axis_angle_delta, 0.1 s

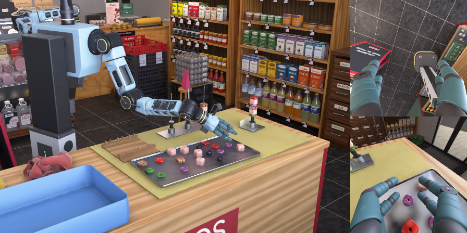R 191 -799 76, 54 -65 -54, -77 -64 0, 39, tips 19 -28 131, 19 28 131, -19 27 131, -19 -28 131. L 419 341 303, 0 0 -100, 0 -100 0, 112, tips 19 66 131, 19 -66 131, -19 -66 131, -19 66 131. Base. Camera -1313 -1493 751, 79 51 -34, 55 -84 0

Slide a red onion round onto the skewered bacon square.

right position: 0.0 0.1 -0.5; gripper: 4.0; index: 0.0 0.0 0.0; middle: 0.0 0.0 0.0; ring: 0.0 0.0 0.0
left rotation: -0.99 -0.17 0.03 0.1
base: 0.0 0.0 0.0
